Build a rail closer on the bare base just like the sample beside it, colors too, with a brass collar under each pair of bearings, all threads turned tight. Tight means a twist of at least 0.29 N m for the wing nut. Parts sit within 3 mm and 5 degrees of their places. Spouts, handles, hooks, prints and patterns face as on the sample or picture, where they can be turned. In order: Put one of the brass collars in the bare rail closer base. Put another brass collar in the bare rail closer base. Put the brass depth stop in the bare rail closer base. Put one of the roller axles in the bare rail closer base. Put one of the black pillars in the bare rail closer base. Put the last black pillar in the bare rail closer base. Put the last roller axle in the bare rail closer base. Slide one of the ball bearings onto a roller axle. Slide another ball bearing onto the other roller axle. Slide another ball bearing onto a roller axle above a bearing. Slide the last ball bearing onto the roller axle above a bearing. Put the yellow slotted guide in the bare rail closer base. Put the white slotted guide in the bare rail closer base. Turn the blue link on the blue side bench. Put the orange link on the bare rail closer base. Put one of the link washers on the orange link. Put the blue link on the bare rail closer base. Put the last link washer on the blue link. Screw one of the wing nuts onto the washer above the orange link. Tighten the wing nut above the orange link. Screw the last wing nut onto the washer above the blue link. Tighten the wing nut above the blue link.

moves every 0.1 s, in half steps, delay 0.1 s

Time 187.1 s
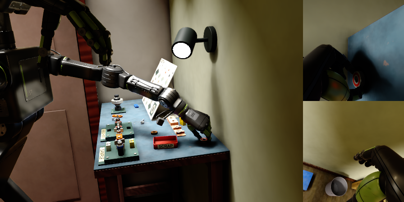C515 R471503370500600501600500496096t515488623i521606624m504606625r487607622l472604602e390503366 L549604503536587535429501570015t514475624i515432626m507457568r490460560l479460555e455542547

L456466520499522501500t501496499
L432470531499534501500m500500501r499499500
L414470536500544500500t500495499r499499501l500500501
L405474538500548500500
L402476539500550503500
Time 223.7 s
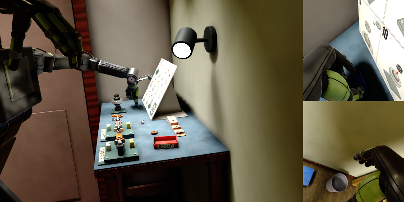C515 R459503367500600501600500495096t515488623i521606624m504606625r487607622l472604602e378503363 L470603649501600500519500402014t515474624i515433625m506456574r490460566l478461559e401529620

L496500502499532499500t499501500i499498500
L496502502499532499500
L497502500500532500500
L496500499500532500500
L494500500500532500500i500498501
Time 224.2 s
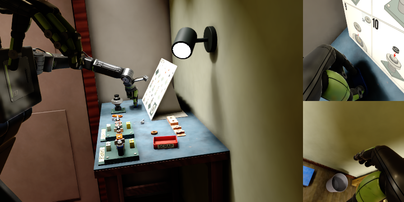C515 R459503367500600501600500495096t515488623i521606624m504606625r487607622l472604602e378503363 L469603649501600500490500400014t515473624i515433625m506456574r490460566l478461559e394528623

L496502502500532500500
L496502502500530500500t499502501i500497501
L496502502500530500500
L496502502497532500500
L494502500497532500500t499503500
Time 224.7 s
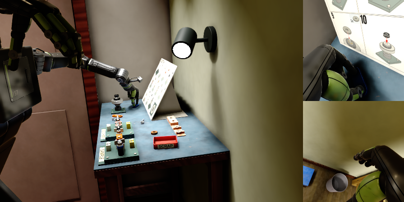C515 R459503367500600501600500495096t515488623i521606624m504606625r487607622l472604602e378503363 L469603649501600501462501407013t515473624i515433625m506456574r490460566l478461559e387526625

L494502500500532500500t499504500
L497502500500532500500
L496502502500532500500i500496500
L496502502500532500500
L494502500499530501500i499496500
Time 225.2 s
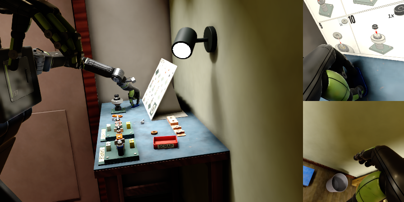C515 R459503367500600501600500495096t515488623i521606624m504606625r487607622l472604602e378503363 L468603650501600500436501423014t515473624i515433625m506456574r490460566l478461559e381524627

L496502502497530500500t500504501
L496502502499532499500t500505501i499496501
L496502502500532500500
L496502502500532500500
L496502502500532500500
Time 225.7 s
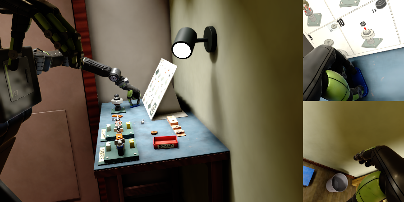C515 R459503367500600501600500495096t515488623i521606624m504606625r487607622l472604602e378503363 L468603650501600500416501445014t515473624i515433625m506456574r490460566l478461559e378522627

L496502502499530501500t499505501
L496502502499530501500t499506501i499495501
L496502502500528500500
L496502502500522500500
hold
